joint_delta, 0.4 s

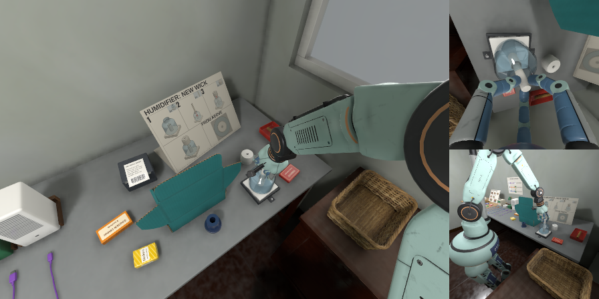R joints -23 21 116 -9 18 9, 466 204 148, 31 13 -94, 87 36 34, 16, tips 0 -15 146, 14 8 147, -16 9 147. Torso joints 292. Base. Head 17 50. Camera 45 232 720, 61 18 -77, 29 -96 0

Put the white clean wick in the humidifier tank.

R500493499503508497520t500486500i512506500m489506500
